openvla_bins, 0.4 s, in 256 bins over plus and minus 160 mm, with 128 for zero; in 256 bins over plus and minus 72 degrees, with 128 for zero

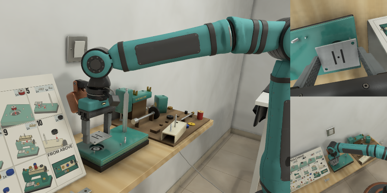R -148 118 747, -7 96 26, -57 18 -80, 75. Base. Camera 405, 7 -96 -27

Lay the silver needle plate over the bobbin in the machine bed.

126 145 133 128 128 128 152 128 128 128
